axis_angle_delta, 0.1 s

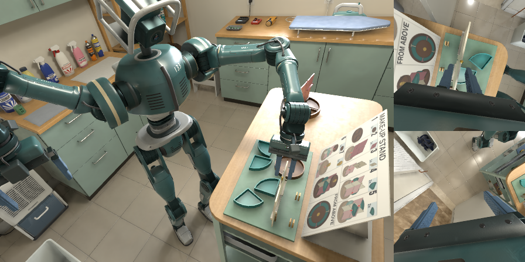R 321 -467 1273, 0 0 -100, 0 100 0, 110. L 570 116 1034, 14 -31 -94, -91 -42 0, 29. Base. Camera 822 -325 1667, -65 39 -65, 61 78 -14

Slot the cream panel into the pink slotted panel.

right position: 0.0 0.0 0.0
left position: 0.0 0.0 -2.3; rotation: -0.41 -0.90 0.13 0.1
